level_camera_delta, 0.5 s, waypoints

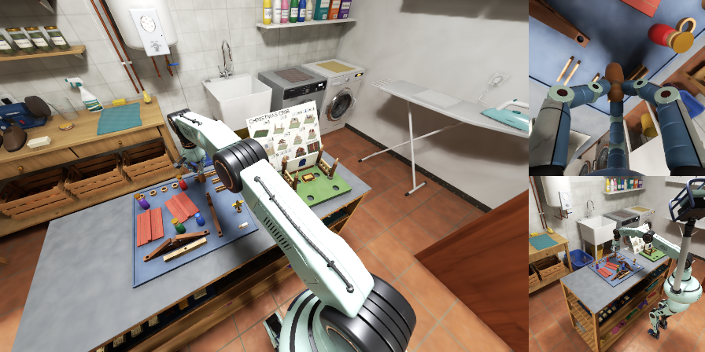R -297 565 569, -6 100 6, -60 -8 80, 16, tips 0 -17 145, 12 7 145, -14 8 145. Base. Camera 684, 0 73 69, 100 0 0

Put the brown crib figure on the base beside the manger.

R536472494500500500485t500506497i492495496m509495496 B500500500
